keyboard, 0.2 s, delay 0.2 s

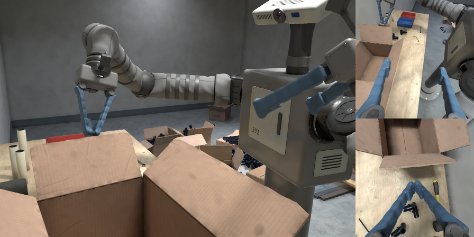R -208 233 730, -1 87 -49, -82 -29 -49, 0. L 200 118 537, -44 62 65, 86 7 51, 124. Camera 501, 0 26 97, 100 -2 0

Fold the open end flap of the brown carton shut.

R> f8 s7 j1
